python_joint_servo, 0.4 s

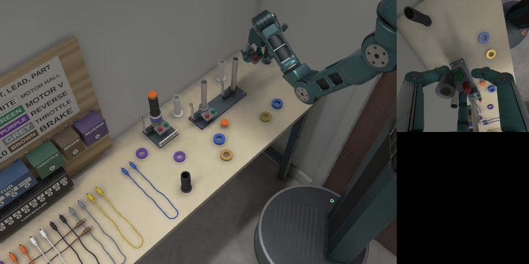R joints 37 23 99 -30 -92 -139, 409 -322 227, 1 -3 -100, -5 100 -3, 54, tips 0 -39 152, 24 14 150, -34 20 152. Torso joints 811. Base. Camera 357 827 1338, 14 -55 -82, -97 -24 -1
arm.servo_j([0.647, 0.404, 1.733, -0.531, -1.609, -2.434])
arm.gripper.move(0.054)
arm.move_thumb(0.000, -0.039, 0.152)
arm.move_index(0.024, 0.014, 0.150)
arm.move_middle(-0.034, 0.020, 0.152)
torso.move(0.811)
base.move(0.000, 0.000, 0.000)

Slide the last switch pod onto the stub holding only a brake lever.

arm.servo_j([0.506, 0.490, 1.702, -0.645, -1.777, -2.291])
arm.gripper.move(0.039)
arm.move_thumb(0.000, -0.031, 0.151)
arm.move_middle(-0.024, 0.013, 0.150)
base.move(0.000, 0.000, 0.001)
